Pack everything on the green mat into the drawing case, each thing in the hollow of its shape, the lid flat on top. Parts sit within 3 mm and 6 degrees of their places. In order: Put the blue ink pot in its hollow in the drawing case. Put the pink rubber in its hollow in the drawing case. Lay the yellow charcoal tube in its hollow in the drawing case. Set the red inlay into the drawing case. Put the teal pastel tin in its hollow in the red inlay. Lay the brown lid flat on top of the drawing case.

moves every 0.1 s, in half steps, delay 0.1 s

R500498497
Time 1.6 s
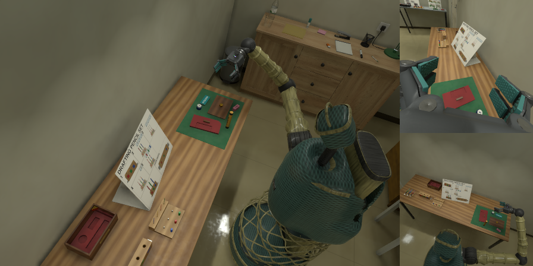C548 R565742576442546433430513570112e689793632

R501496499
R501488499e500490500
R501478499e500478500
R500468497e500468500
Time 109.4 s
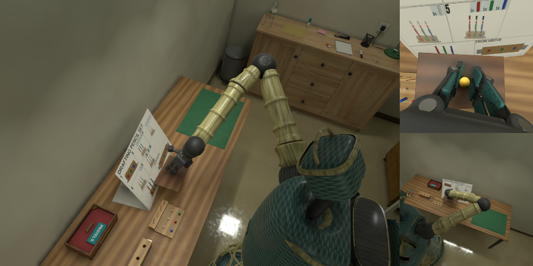C548 R505791440463592509553513584023e594682517

R470480393493496502500
R473482393e412478443
R473480393
R471480394
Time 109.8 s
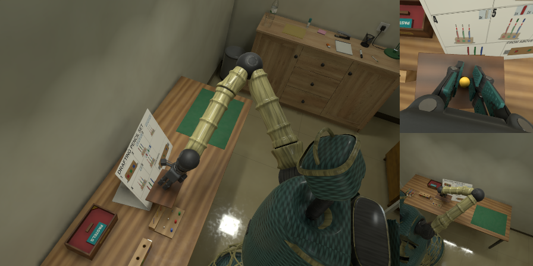C548 R499787417462592506551515584023e574675504

R470482395503502500500
R469484397506502500500
R463486397506502500500
R456490402508504500500
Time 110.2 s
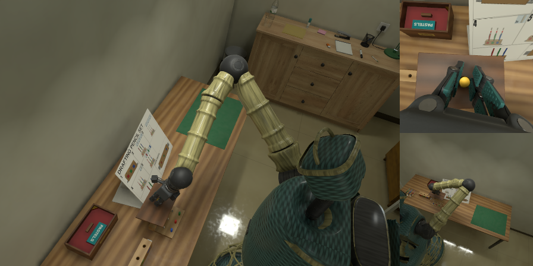C548 R491784394463592510553512584023e554668483

R448494408510504498500
R434502417508504500500
R424508429508504500500e433518410
R413514447508502500500
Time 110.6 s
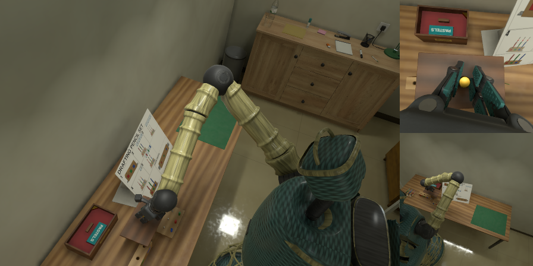C548 R477785376465592519556504583023e538668459

R404522463507502501500
R400526477504502501500
R399530487504502501500
R399534499
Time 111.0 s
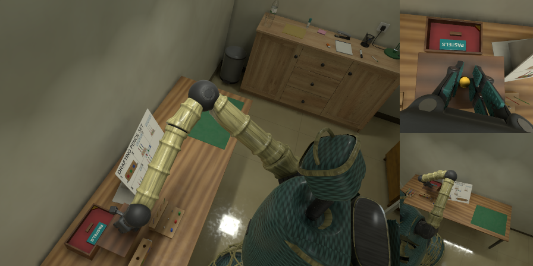C548 R455791370466591524558500582023e526677446

R404536506501500501500
R424534507
R449530509
R472520507
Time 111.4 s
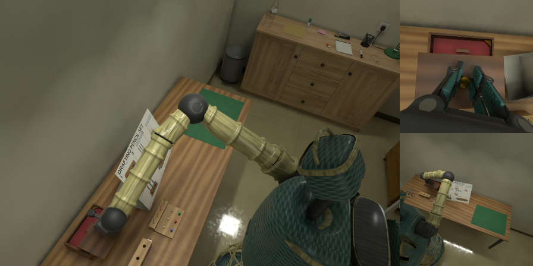C548 R438799370467591524558499582023e520687441

R490512505
R499504504
hold
hold
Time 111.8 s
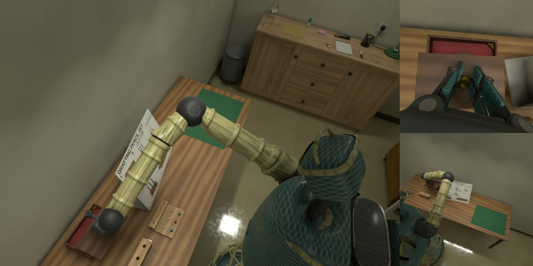C548 R437800371466591524558500582023e519689441

R500500500
hold
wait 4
R501496501
hold
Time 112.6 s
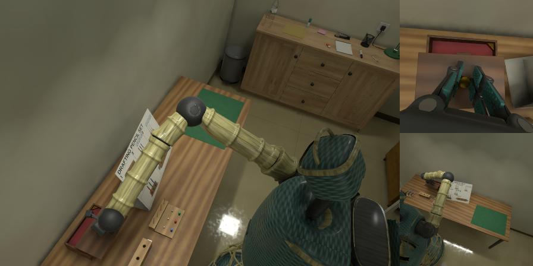C548 R437800371466591524558500582023e519689441

R503496500
hold
hold
R474500511501500496500
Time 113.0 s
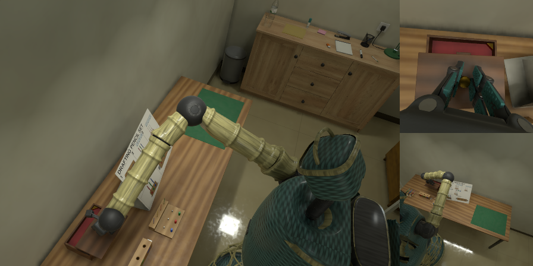C548 R437800371466591524558500582023e519689441

R449504521501500493500
R439510526501500493500
R443510525502500494500
R467512513501500496500
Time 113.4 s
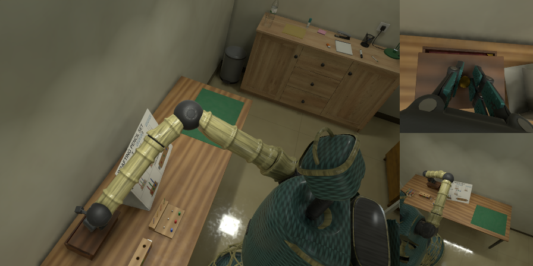C548 R425802376472592525558495582023e516696440

R487514502
R496510496
R494502495
R496502496500500506500
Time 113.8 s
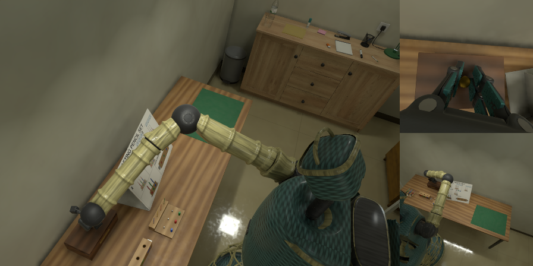C548 R423804376472593525558495582023e515698439

R501506499499500510500
R504506501498500509500
R504506501498500506500
hold
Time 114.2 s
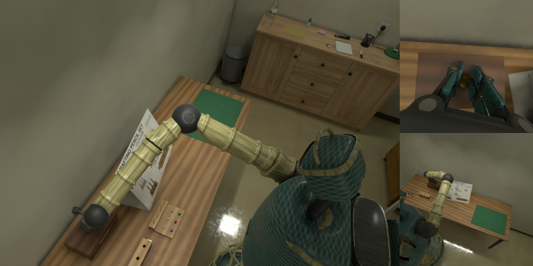C548 R423806376466591524558500582023e516697440

hold
hold
hold
R500500500500500500513
hold
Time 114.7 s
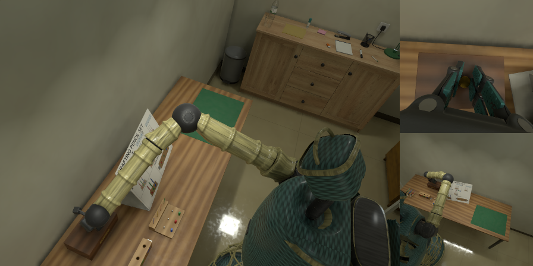C548 R423806376466591524558500582023e516697440

hold
hold
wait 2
R511476502497500503503
R527452503492498503511
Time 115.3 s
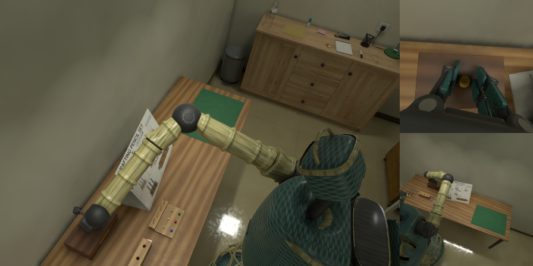C548 R424806376466591524558500582036e516696441

R553436507483496507500
R576436511474494509509
R589442512469492510500
R589450512471494509504
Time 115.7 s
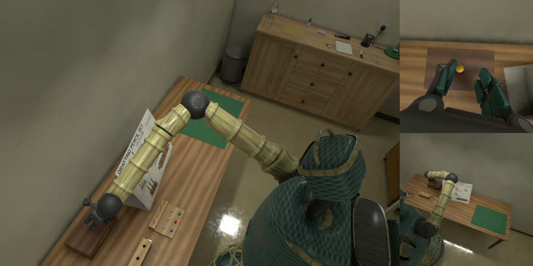C548 R436793378459591509554516582056e528685460

R570460509476494506500
R547474504483496504500
R524490500
R506496500
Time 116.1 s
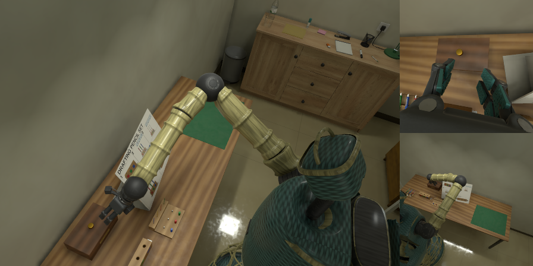C548 R450785379454589494550531581060e537682473

R500498500499500499500
R500500500
hold
hold
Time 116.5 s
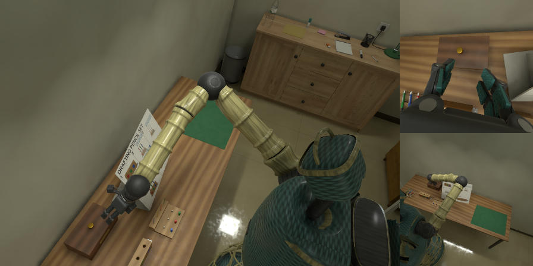C548 R450785380455589493551532580060e538683474

hold
hold
hold
hold
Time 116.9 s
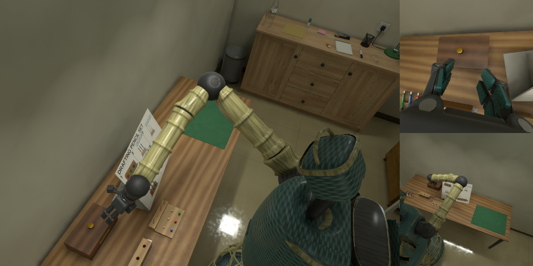C548 R450785380455589493551531580060e538683474

hold
hold
hold
hold
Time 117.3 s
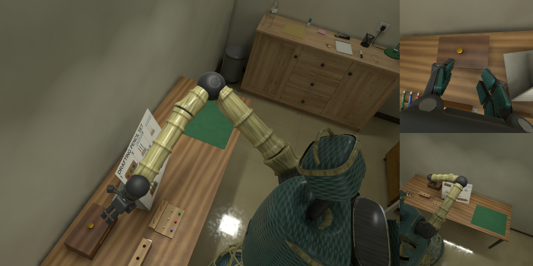C548 R450785380455589493551531580060e538683474

hold
hold
hold
hold
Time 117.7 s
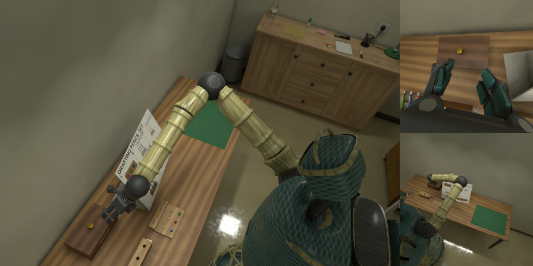C548 R450785380455589493551531580060e538683474

done
